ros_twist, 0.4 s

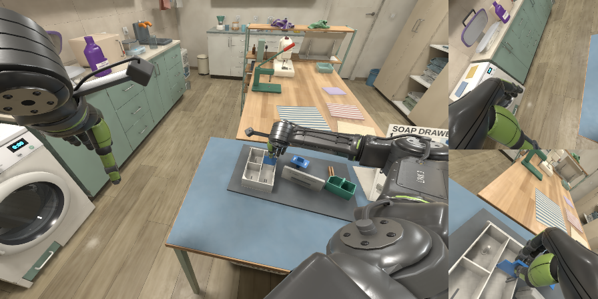R 455 -526 111, 3 -6 -100, 64 -77 6, 1, tips 16 39 124, 22 55 125, 4 55 126, -13 49 122, -28 52 109. L 427 -6 387, 0 0 -100, -100 0 0, 96, tips 15 12 123, 21 -106 124, 4 -106 125, -13 -107 122, -28 -104 102. Base. Camera 93 -50 629, 63 -42 -66, -55 -83 0

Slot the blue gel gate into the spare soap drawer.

right_twist: {linear: {x: 0.000, y: 0.001, z: -0.024}, angular: {x: 0.00, y: 0.00, z: 0.00}}
right_gripper: {position: 0.000}
right_thumb: {thumb_x: 0.000, thumb_y: 0.000, thumb_z: 0.000}
right_index: {index_x: 0.000, index_y: 0.000, index_z: 0.000}
right_middle: {middle_x: 0.000, middle_y: 0.000, middle_z: 0.000}
right_ring: {ring_x: 0.000, ring_y: 0.000, ring_z: 0.000}
right_little: {little_x: 0.000, little_y: 0.000, little_z: 0.000}
left_twist: {linear: {x: 0.000, y: 0.000, z: 0.000}, angular: {x: 0.00, y: 0.00, z: 0.00}}
left_gripper: {position: 0.096}
left_thumb: {thumb_x: 0.000, thumb_y: 0.000, thumb_z: 0.000}
left_index: {index_x: 0.000, index_y: 0.000, index_z: 0.000}
left_middle: {middle_x: 0.000, middle_y: 0.000, middle_z: 0.000}
left_ring: {ring_x: 0.000, ring_y: 0.000, ring_z: 0.000}
left_little: {little_x: 0.000, little_y: 0.000, little_z: 0.000}
cmd_vel: {linear: {x: 0.000, y: 0.000}, angular: {z: 0.000}}
